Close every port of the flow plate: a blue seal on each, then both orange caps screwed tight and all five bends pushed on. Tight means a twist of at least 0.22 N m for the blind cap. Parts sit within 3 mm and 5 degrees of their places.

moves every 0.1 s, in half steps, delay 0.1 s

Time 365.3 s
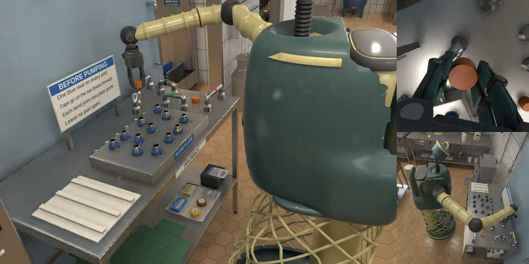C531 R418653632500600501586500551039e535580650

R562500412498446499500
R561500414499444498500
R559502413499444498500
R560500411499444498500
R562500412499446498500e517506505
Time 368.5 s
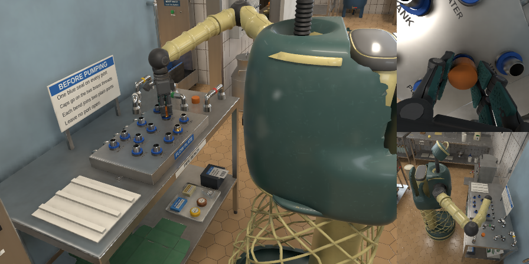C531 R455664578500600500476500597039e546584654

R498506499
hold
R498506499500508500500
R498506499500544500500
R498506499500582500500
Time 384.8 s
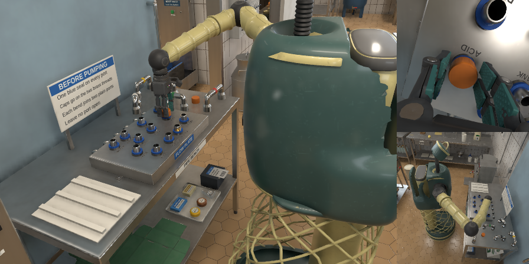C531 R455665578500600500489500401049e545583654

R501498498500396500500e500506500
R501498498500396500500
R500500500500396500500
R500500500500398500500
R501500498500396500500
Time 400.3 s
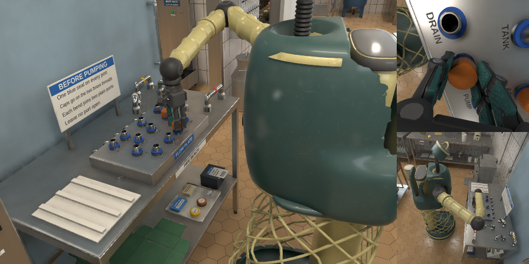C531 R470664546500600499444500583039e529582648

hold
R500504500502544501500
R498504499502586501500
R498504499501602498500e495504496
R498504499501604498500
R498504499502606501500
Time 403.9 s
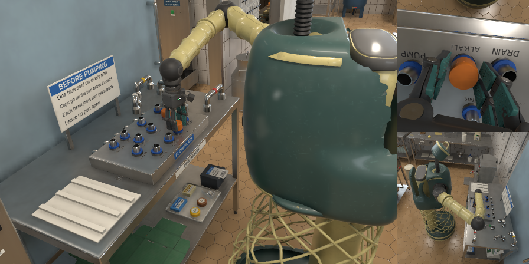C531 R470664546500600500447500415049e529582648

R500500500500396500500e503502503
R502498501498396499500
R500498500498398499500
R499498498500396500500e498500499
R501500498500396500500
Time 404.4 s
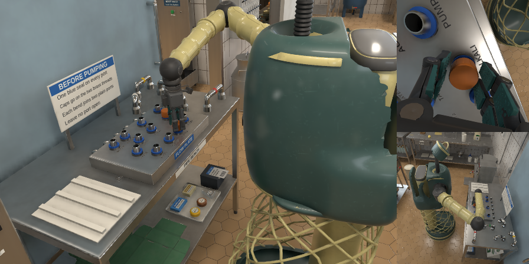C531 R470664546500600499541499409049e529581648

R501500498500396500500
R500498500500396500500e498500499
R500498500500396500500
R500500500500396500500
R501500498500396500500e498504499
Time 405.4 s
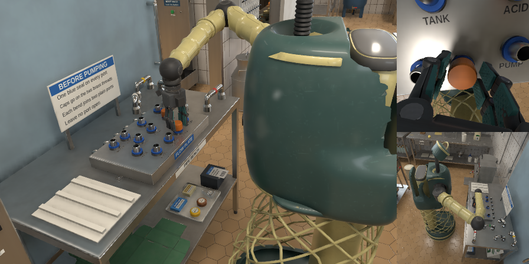C531 R470664546500600500563500578049e529581648

R498498499500396500500e500502500
R498500499500396500500
R500500500498396499500
R501498498500396500500e501500502
R501498498500416500480
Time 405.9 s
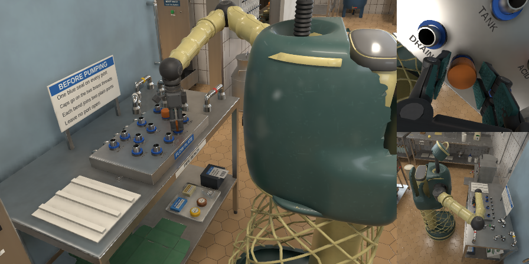C531 R469664546500600500480500598049e529581648

R501500498500456500500
hold
hold
hold
hold
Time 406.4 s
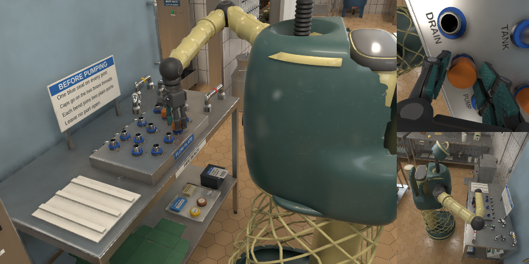C531 R470664546500600500444500583049e529581648

hold
hold
hold
hold
R500500500500544500500
R500500500500586500500e502502501
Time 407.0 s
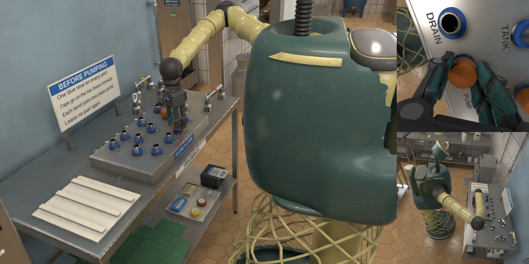C531 R470664546500600500447500585039e529581648

R500500500501602498500
R500500500501604498500e498504499
R500500500502604499500
R500500500501604498500
R500500500501604498500e500502500
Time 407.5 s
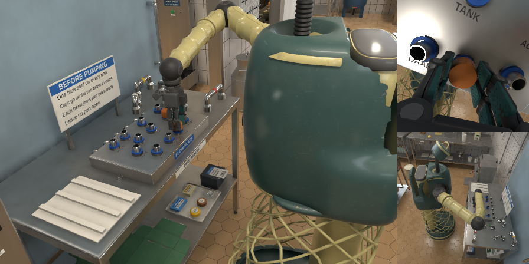C531 R470664546500600500548500588038e529581648

R500500500502604499500
R500500500501604498500
R500500500501604498500e498502499
R500500500502602499500
R500500500501604498500
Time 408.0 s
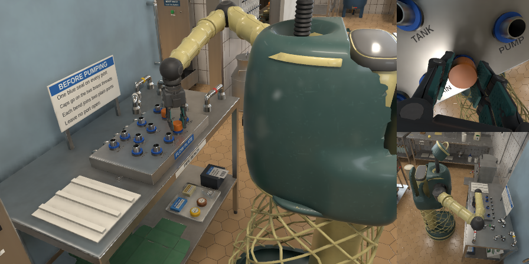C531 R470664546500600500600500509038e529582648

R500500500501604498500e497502497
R500500500501604498500
R500500500501604498500
R500500500501604498500e498500499
R500500500501604498500
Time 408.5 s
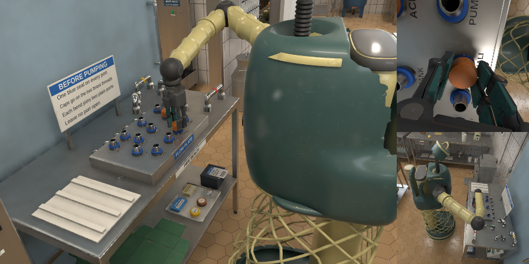C531 R470664546499600500564500423038e529582648

R500500500501604498500e499504502
R500500500501604498500
R500500500501604498500
R500500500501604498500e498502499
R500500500501604498500
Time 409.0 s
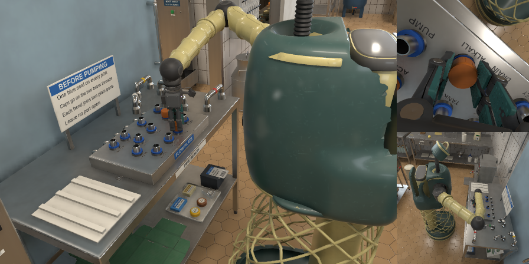C531 R470664546500600500482500402038e529581648

R500500500500604500500
R500500500500604500500e500502500
R500500500501602498511
R500500500500574500500
R500500500500532500500
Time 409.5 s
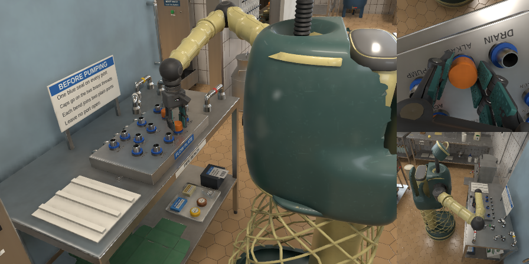C531 R470664546500600500408500461050e528582648

hold
R498498499500498500500
R498498499500468500500
R501500498500428500500e501504502
R501500498500404500500
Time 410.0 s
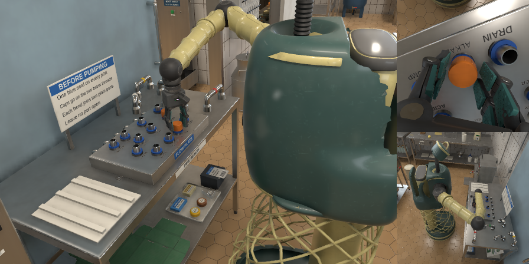C531 R469664546500600500414500448050e529581648

R500500500500396500500
R500500500500394500500e500502500
R501500498500398500500
R501500498500396500500
R500498500500398500500e502502501
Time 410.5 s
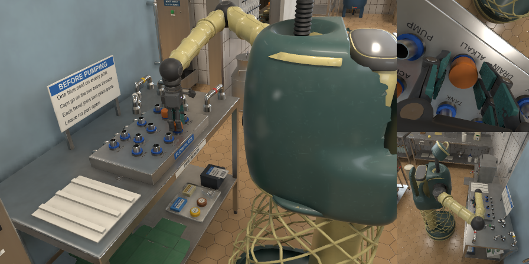C531 R470664546500600500493500400050e528582648

R500498500498396499500
R500500500498396499500
R501500498500396500500e498500499
R501500498500396500500
R501500498500396500500
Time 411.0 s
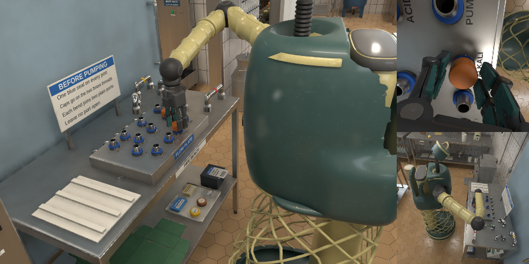C531 R470664546500600500584500446050e529582648

R500500500500396500500e498502499
R500498500500396500500
R500500500500396500500
R501500498500396500500e501502502
R501500498500396500500
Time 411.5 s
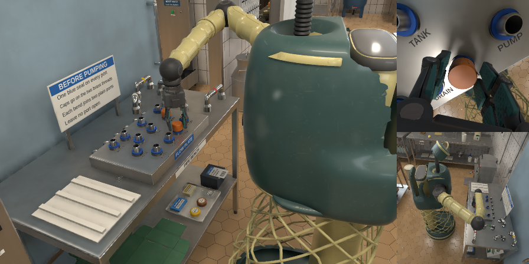C531 R470664546500600500592500540050e529582648

R498500499500396500500
R498498499500396500500e501500502
R501498498500396500500
R501500498500398500500
R500500500500398500500e500502500
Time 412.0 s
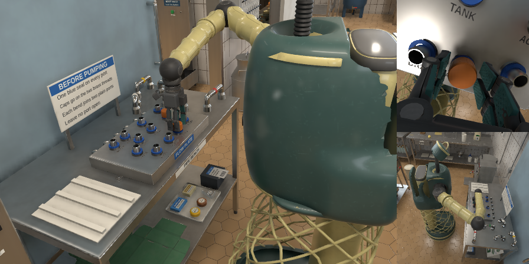C531 R470664546500600500528500596050e529581648

R500500500500398500500
R500500500500396500500
R501500498500416500479e497502497
R501498498500456500500
hold
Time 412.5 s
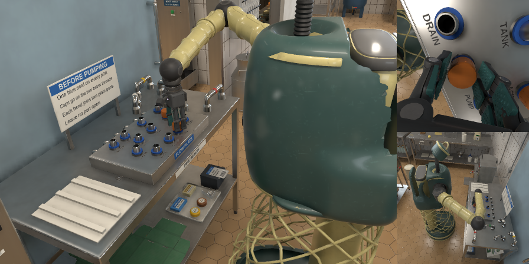C531 R470664546500600500446500584039e528581648

hold
hold
hold
R500500500500544500500
R500500500500588500500
R500500500500604500500e499502498
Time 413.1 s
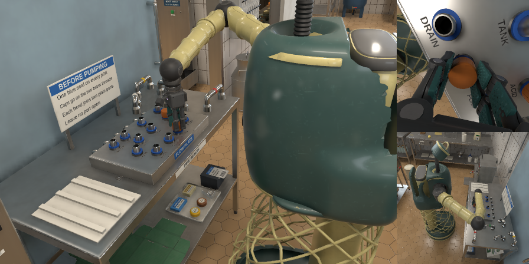C531 R470664546500600500463500593038e528581648

R500500500500604500500
R500500500500604500500e499504498
R500500500501604498500
R500500500500604500500e499502498
R500500500500604500500
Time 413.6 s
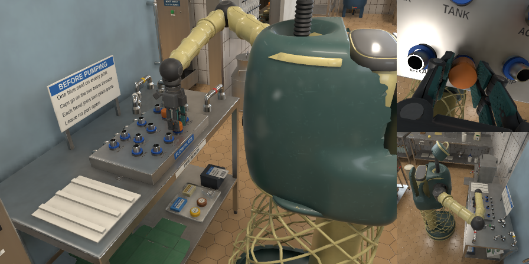C531 R470664546500600500564500577038e529582648

R500500500500604500500e499502498
R500500500501604498500
R500500500501602498500e501504502
R500500500502604499500
R500500500501604498500
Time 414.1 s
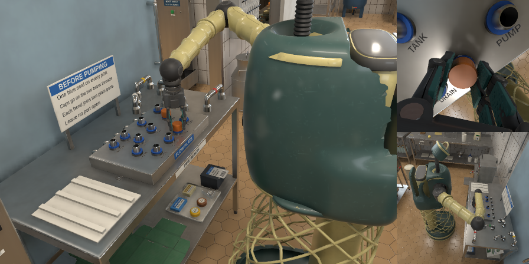C531 R470664546500600500600500490038e529582648

R500500500501604498500e498502499
R500500500501602498500
R500500500501604498500
R500500500501604498500e498502499
R500500500501604498500
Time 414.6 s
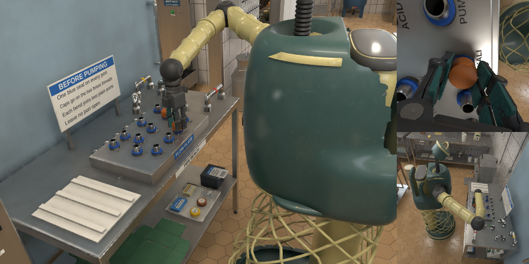C531 R470665546500600500548500412038e529582648

R500500500501604498500
R500500500501604498500e498502499
R500500500501604498500
R500500500501602498500
R500500500501604498500e501502502
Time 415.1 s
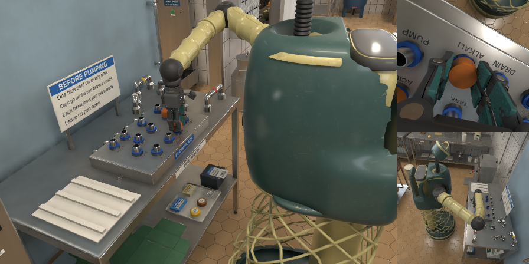C531 R470665546500600500463500407038e529582648

R500500500501604498500
R500500500501604498511
R500498500501572498500e498502499
R500498500501532498500
hold
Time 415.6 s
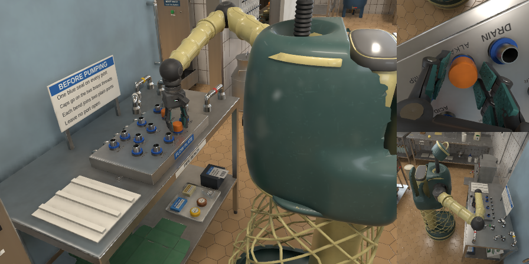C531 R470665546500600500407500462050e529582648

R498500499500498500500
R499500498500468500500
R501500498500428500500
R500500500500404500500e500500500
R500500500500396500500
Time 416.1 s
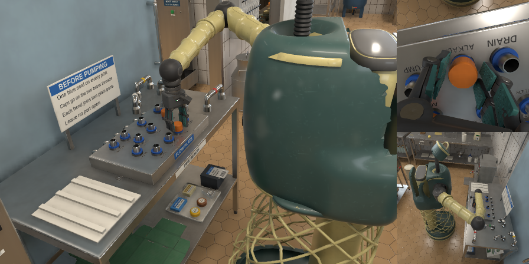C531 R470665546500600500432500427050e528582648

R500500500498396499500
R501498498498396499500e502502501
R501498498500396500500
R500500500500396500500
R500500500500398500500e501504502
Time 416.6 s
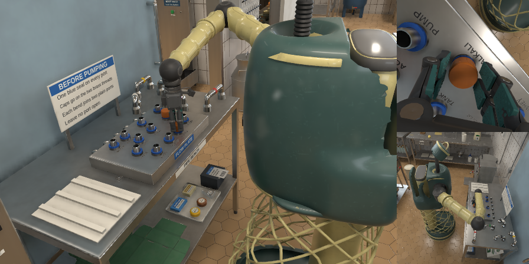C531 R470665546500600500514500401050e528582648

R501500498498398499500
R501500498498398499500
R500500500500396500500
R500498500500396500500e503502503
R501498498500396500500
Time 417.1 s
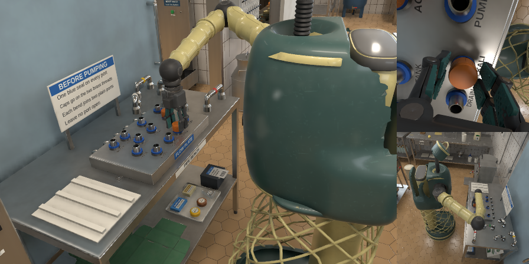C531 R470665546500600500589500455050e528581648

R500500500500396500500
R498500499500396500500e498502499
R499500498498396499500
R501500498498398499500
R500500500500398500500e500498500
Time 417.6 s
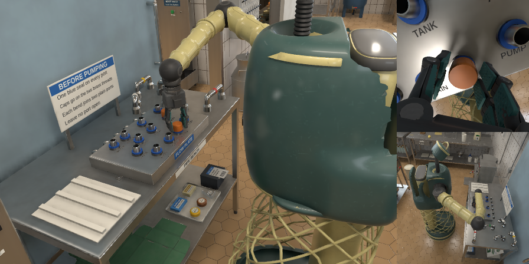C531 R469665546500600500582500557050e528582648

R500500500500396500500
R501500498500396500500e501500502
R501498498500398500500
R500500500500396500500e500502500
R500500500500396500500
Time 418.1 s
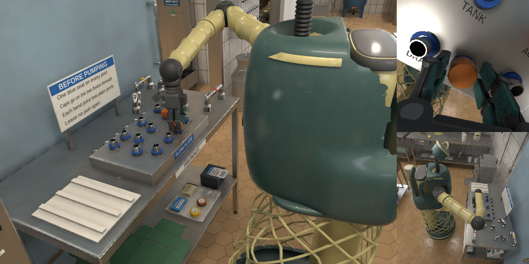C531 R470665546500600500509500600050e528581648

R500500500500396500500
R501498498500416500480e498504499
R501498498500456500500
hold
hold
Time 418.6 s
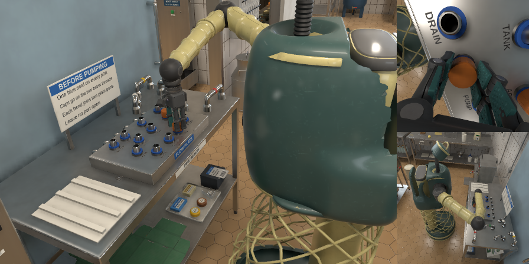C531 R470665546500600500444500583039e528582648

hold
hold
R500500500500542500500
R500502500500584500500
R500502500500600500500
R500502500500602500500e499504498
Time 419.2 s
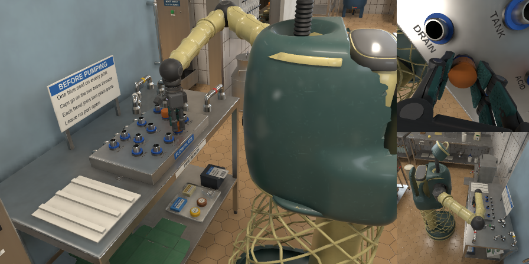C531 R470665546500600500481500598039e528581648

R500502500500600500500
R500502500500600500500
R500502500502600501500e498504499
R500502500502602501500
R500502500501600498500
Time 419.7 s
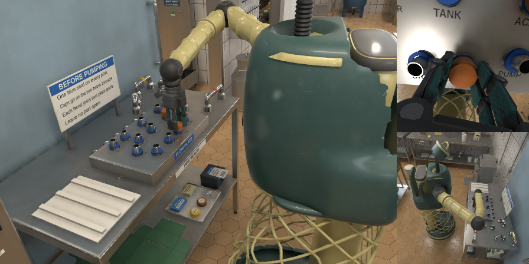C531 R470665546500600500575500567038e529582648

R500502500501600498500e498502499
R500502500502600499500
R500502500501600498500e498504499
R500502500501600498500
R500502500501600498500e498504499
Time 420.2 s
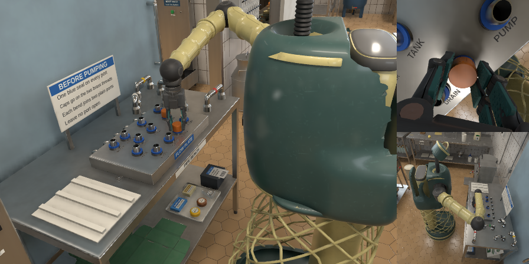C531 R470665546500600500598500479038e529582648

R500502500501600498500
R500502500501598498500
R500502500501600498500e498504499
R500502500501600498500
R500502500501600498500
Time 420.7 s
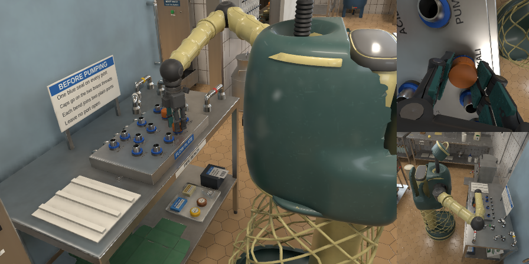C531 R470665546499600500541500409038e529582648

R500502500501600498500e499502502
R500502500501600498500
R500502500501600498500
R500502500501600498500e499504502
R500502500501600498500
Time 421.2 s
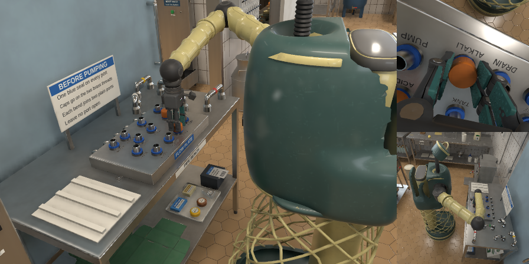C531 R470665546500600500458500409038e528582648

R500502500501600498500
R500502500500600500500e500504500
R500502500500600500500
R500500500500584500500
R500500500501548498500
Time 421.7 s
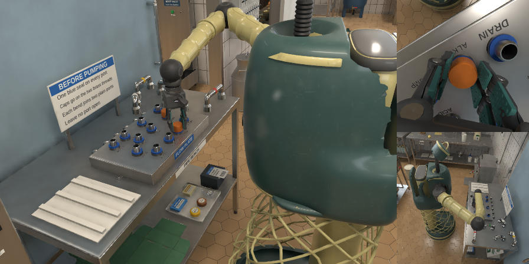C531 R470665546500600500403500476040e529583648

R500500500501518498510
R499500502500504500509
hold
hold
hold
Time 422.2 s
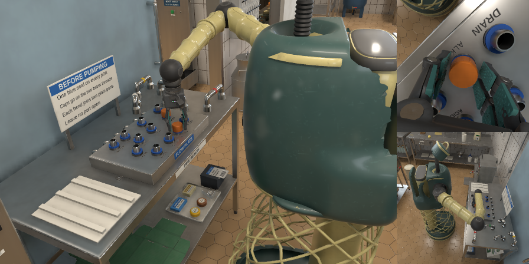C531 R470665546500600500401500489049e529583648

R499500498
hold
hold
hold
R500482500
R499464504e512490503
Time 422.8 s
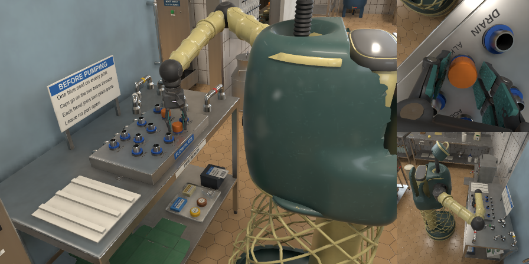C531 R469665546500600500401500489049e529582648

R491448522500496500500e525486505
R481444542500488500500e542488514
R474460559500470500500
R471486569501452498500
R463498583500442500500
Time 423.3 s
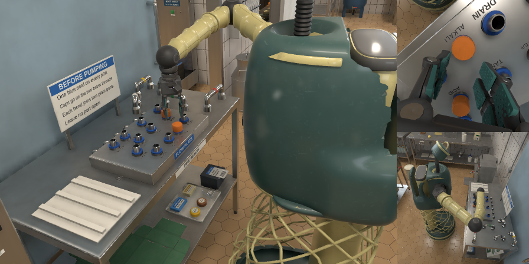C531 R465653556500600500404500473049e539580651

R458500594500442500500
R457500602502442501500
R457502602502444501500
R456500600502444501500e531514509
R456500600502444501500e523516507
